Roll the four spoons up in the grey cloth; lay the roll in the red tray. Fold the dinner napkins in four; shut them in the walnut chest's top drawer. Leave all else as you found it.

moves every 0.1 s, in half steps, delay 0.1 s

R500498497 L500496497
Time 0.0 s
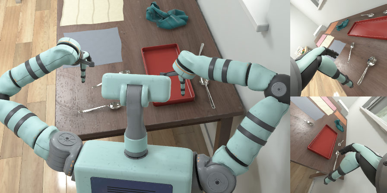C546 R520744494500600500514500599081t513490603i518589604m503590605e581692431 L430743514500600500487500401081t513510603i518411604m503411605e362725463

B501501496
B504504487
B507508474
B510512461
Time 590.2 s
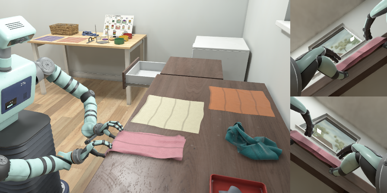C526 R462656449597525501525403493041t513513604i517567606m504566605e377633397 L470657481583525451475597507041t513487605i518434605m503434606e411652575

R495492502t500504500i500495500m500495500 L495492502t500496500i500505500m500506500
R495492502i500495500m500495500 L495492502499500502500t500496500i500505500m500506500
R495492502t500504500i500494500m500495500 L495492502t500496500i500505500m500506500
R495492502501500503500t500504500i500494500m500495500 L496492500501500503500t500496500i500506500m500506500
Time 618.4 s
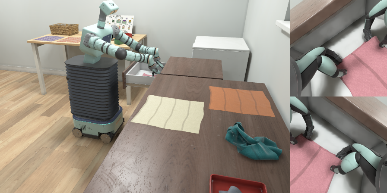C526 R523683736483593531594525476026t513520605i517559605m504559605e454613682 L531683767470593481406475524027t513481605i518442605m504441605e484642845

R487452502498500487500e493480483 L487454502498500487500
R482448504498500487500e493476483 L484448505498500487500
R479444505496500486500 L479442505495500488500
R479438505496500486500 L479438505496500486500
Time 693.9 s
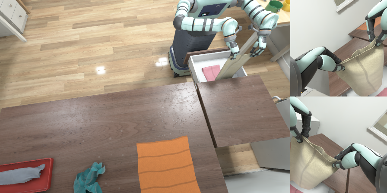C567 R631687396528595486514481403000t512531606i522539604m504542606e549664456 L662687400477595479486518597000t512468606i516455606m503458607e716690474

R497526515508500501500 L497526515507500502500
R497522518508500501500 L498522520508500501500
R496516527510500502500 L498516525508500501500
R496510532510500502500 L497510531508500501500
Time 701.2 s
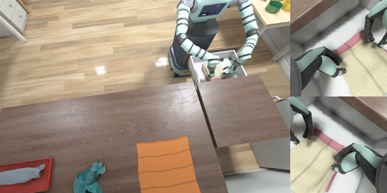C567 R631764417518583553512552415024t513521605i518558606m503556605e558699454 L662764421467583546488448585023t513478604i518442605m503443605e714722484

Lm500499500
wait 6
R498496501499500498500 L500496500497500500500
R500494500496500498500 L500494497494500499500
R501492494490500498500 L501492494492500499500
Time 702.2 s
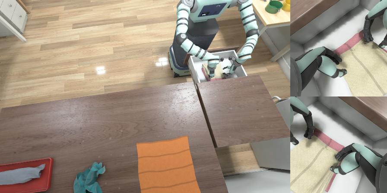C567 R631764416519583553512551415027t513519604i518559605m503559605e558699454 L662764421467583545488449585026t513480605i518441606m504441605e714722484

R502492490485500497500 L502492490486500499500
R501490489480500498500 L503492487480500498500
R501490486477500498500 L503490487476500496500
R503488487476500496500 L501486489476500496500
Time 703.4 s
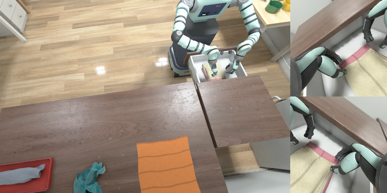C567 R631752413523595519514517402027t513519604i518559605m503559605e549693455 L662752417472595512486484598026t513480605i518441606m504441605e721723489

R496440517489500499500 L498442517490500498500
R490440513490500500500 L502440514490500498500
R480442507490500503500 L513440510491500495500
R469442497489500506500 L522442505492500491500
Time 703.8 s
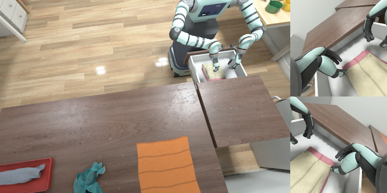C567 R630740415524596511513508401027t513519604i518559605m503559605e545687455 L662740420474596504486492599026t513480605i518441606m504441605e724719488

R458442490489500509500 L530442501493500488500
R453442487491500510500 L536444499493502488500
R450442487491500510500 L539444496493502488500
R452446486489500512500 L539444496493500488500e513474497
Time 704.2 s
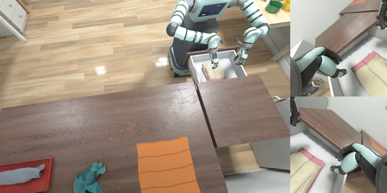C567 R621728413518598503513501401027t513519604i518559605m503559605e538679458 L669728420482598498486499599026t513480605i518441606m504441605e728712487

R454448486491500510500 L536446499493500488500
R461458488492500509500 L528456500494500489500
R474468493494500505500 L520468499495500491500
R485480497495500504500 L511482501
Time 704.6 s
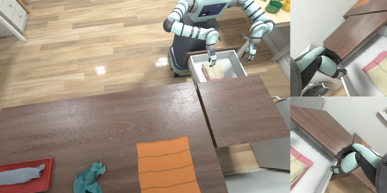C567 R611718409511599496513495401027t513520604i518559605m503559605e533673461 L677717418490599493486506599026t513480605i518441606m504441605e732706487

L506492501
hold
hold
hold
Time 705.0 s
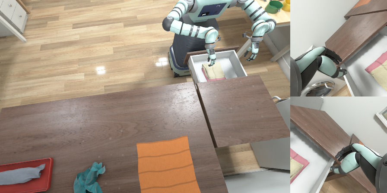C567 R609715409509599494514493401027t513520604i518559605m503559605e532672462 L679716418492599492487507599026t513480605i518441606m504441605e733704487

B500498500
B501492500
B503483500
L493496501 B505474501
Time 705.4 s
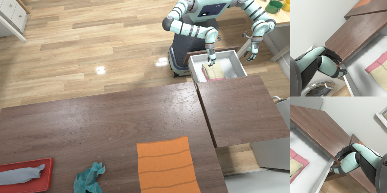C567 R608715409509599494514493401027t513520604i518559605m503559605e530672462 L678716418492599492486507599026t513480605i518441606m504441605e731704487

B506466501
B507458501
B508452501
B509446501
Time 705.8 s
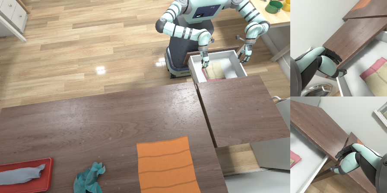C567 R594715404509599494514493401027t513520604i518559605m503559605e516672457 L664716413492599492486507599026t513480605i518441606m504441605e717704482

B510441501
B510437501
B511435501
B512433502
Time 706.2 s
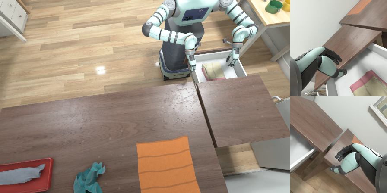C567 R570715396509599494514493401027t513520604i518559605m503559605e492672449 L639716406492599492486507599026t513480605i518441606m504441605e693704475

B511433502
B511434501
B511435501
B510438501
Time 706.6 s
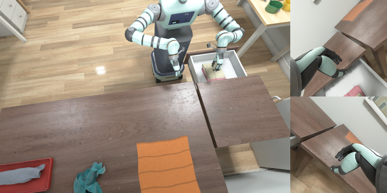C567 R542716387509599494515493401027t513520604i518559605m503559605e464672439 L611716397492599492485507599026t513480605i518441606m504441605e664704467

B509443501
B509448501
B508454501
B507461501
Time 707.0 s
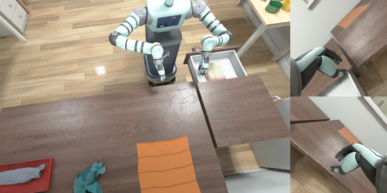C567 R517715378510599494515493401027t513520604i518559605m503559605e439672431 L586715389493599492485507599026t513480605i518441606m504441605e640704459

B505469501
B504477500
B502486500
B501494500
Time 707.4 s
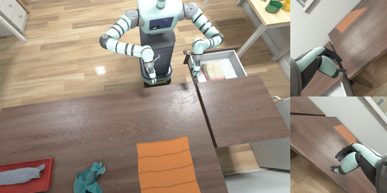C567 R503716374510599495515493401027t513519604i518559605m503559605e426672426 L573715384493599492485507599026t513480605i518441606m504441605e626704455

B505498500
B514496500
B524491501
B533486501
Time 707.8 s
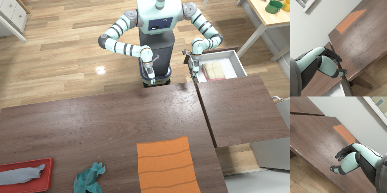C567 R503714372509599494515492401027t513519604i518559605m503559605e424672423 L572715382492599491485508599026t513480605i518441606m504441605e624704451

B541483500
B548481500
B552479500
B555478500
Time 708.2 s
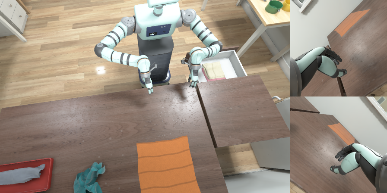C567 R498716352509599495515493401027t513519604i518559605m503559605e420672404 L567716363492599492485507599026t513480605i518441606m504441605e620704433

B557477500
B557477500
B554478500
B550480500
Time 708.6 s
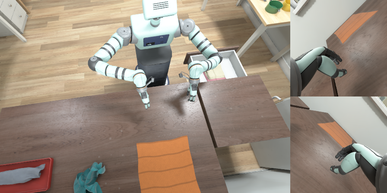C567 R492716326509599495515493401027t513519604i518559605m503559605e414672378 L561716337492599492485507599026t513480605i518441606m504441605e614704407

B544483501
B537485501
B529488500
B520492500
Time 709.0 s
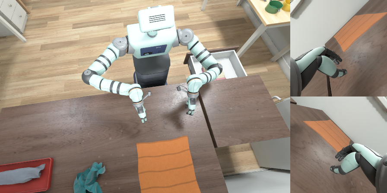C567 R487716305509599495516493401027t513520604i518559605m503559605e409672357 L557716316492599492485507599026t513480605i518441606m504441605e609704386

B510496500
hold
hold
hold
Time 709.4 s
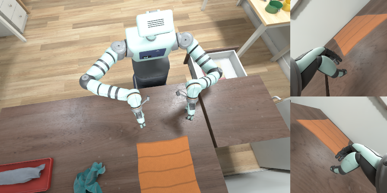C567 R486716299509599495516493401027t513520604i518559605m503559605e407672351 L555716310492599492485507599026t513480605i518441606m504441605e608704380

hold
hold
hold
hold
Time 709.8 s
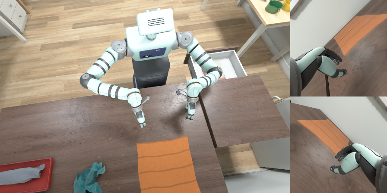C567 R486716299509599495515493401027t513520604i518559605m503559605e408672351 L555716310492599492485507599026t513480605i518441606m504441605e608704380

R500496503t500499500i500501500m500501500 L500496503
R498500494501500502500t500494500i500507500m500507500 L499500496502500499500t500506500i500494500m500494500
R494506484t500488500i500512500m500512500 L497506484t500512500i500489500m500489500
R491512471504500502500t500484500i500516500m500516500 L496512470504500499500t500516500i500484500m500484500
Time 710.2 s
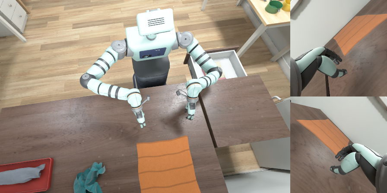C567 R486716299509599495516494401030t513518604i518560605m503560605e408672351 L555716310493599492485506599028t513481605i518440606m504440605e607704380

R488516461507500505500t500485500i500514500m500514500 L494516461507500496500t500515500i500485500m500485500
R486518455505502506500 L494518458507500496500
R487518453505502506500 L494516455507502496500
R487516453505500506500 L494518455507502496500
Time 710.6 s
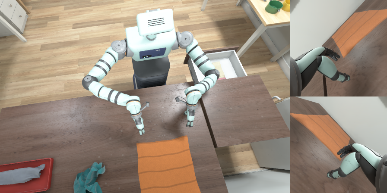C567 R483720290506600499515498401063t512502605i518577605m503577605e410675349 L554720301494600497485502599062t513498605i518422606m504423605e602704376

R486518455504500505500 L493518457505500496500t500501500
R487518456504500505500 L493518457505500496500
R487518456505500506500 L495516457505500496500
R491518461505500503500 L496516461506500498500
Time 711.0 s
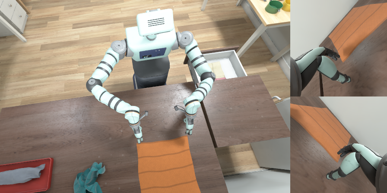C567 R480725280502600504515504401066t512500605i518578605m503578605e416678347 L553725291497600503485496599066t513500605i518421606m504421605e593703370

R493518467504500502500 L497518468504500499500
R496516477503502503500 L499518477502500499500
R500516484 L503518485502500499500
R503518487501500502500 L503516487503500500500
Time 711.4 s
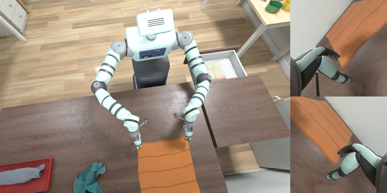C567 R478729272499600508515508401066t512500605i518578605m503578605e422681344 L552729283499600508485492599066t513500605i518421606m504421605e586702366

R502518490503500500500 L501516489
R501516492 L501516492
R502512493500500500500 L501512494500500500500
R502508499 L502508499
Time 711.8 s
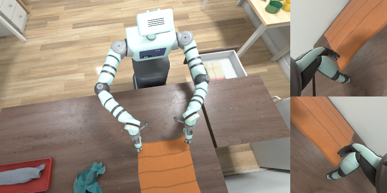C567 R479734269499599510514510402066t512500605i518578605m503578605e425684343 L553734280499600509485491598066t513500605i518421606m504421605e582702365

R501504502500500500500 L501506502
R501504502 L501504502500500500500
R501504502 L501504502
R501502502 L500502503
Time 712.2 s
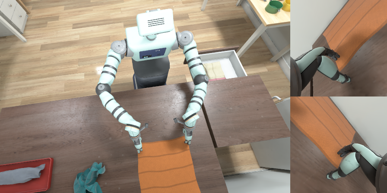C567 R479736268499599510514510402066t512500605i518578605m503578605e427685343 L553736279499600510485490598066t513500605i518421606m504421605e582702365

R500500503 L500500503
hold
Rm501501500
hold
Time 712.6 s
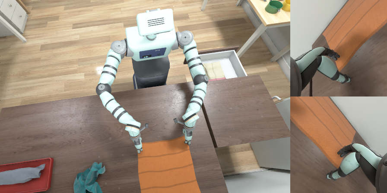C567 R479737268499600510514510402066t512500605i518578605m503579605e427686343 L553737279499600510485490598066t513500605i518421606m504421605e581703365

hold
R500500503 L499500506
R499500506 L499500508i500500499m500500501
R499500514m500500501 L499500514
R497500521 L498500520
R496500527 L498500525
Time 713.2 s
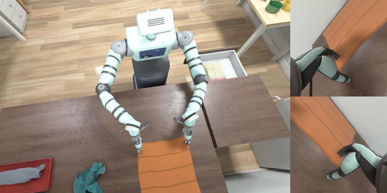C567 R479737269499600510514510402067t512500605i518578605m504580605e426686343 L553737280499600509485491598067t513500605i518421605m503420605e582704366

R495502528 L497502528503500500500
R496502529 L497502528
R496502529m500497501 L497502528m500503500
R496502529 L497502528
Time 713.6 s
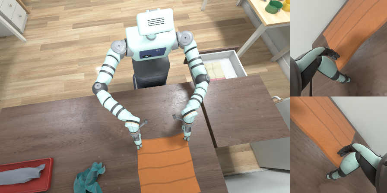C567 R478737274499600509514509401067t512500605i518578605m503580605e421685345 L552737286499600509485491598067t513500605i518421605m504420605e586706368

R496502529e488492505 L497502528m500503500
R496502524m500496501e494494502 L498500523
R498502517 L498500517
R499502511
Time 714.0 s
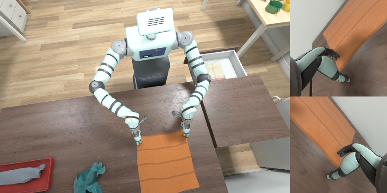C567 R477737279499600509515509401067t512500605i518578605m503580605e417683346 L551737291499600509485491598066t513500605i518421605m504422605e589708370

L499500506
hold
Rm500497500
R500502503
hold
B499500500
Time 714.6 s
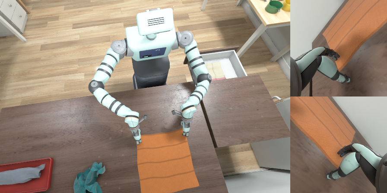C567 R477737280499600509514509401066t512500605i518578605m503578605e416683347 L551737292499600510485490598066t513500605i518421605m504422605e590708370

Lm500501501 B498500500
B496500500
Rm500499500 B495500500
B495500500
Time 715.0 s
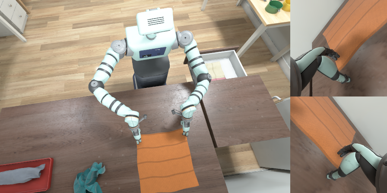C567 R477737281499600509514509402066t512500605i518578605m503578605e416683347 L551737293499600510485490598066t513500605i518421605m503421605e590708371

B495500500
Rm500500501 B494500500
B492500500
B491500500
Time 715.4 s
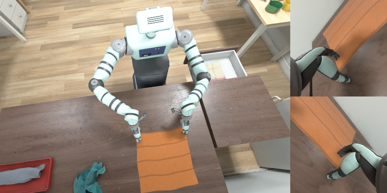C567 R477737284499600509514510402066t512500605i518578605m503578605e416683350 L551737295499600510485490598066t513500605i518421605m504421605e589708374

B491500500
B490500500
Lm499501500 B490500500
B489500500
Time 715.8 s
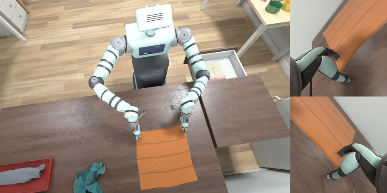C567 R476737288499600509514509402067t512500605i518578605m503579605e415683354 L550737300499600510485490598066t513500605i518421605m503421606e589708378

B488500500
B487500500
B487500500
Lm501501501 B486500500
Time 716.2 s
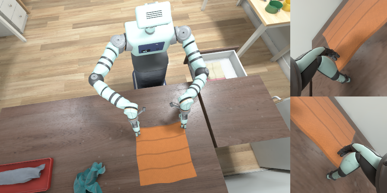C567 R475737294499600509515509402067t512500605i518578605m503579605e414683359 L549737305499600510485490598066t513500605i518421605m503421605e588708383

Rm500497500 B486500500
B485500500
Lm500502500 B485500500
L500502503m500502500 B485500500
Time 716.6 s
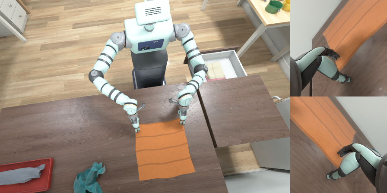C567 R474737300499600509514509402066t512500605i518578605m504578605e413683365 L548737311499600510485490598066t513500605i518421605m503421606e587708389

B484500500
Rm500499501 B483500500
B483500500
B484500500
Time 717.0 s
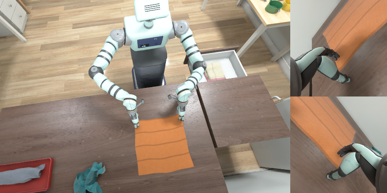C567 R473737307499600509514510402066t512500605i518578605m504578605e412683372 L547737318499600510485490598066t513500605i518421605m503421605e586708396

B484500500
B483500500
B483500500
B483500500
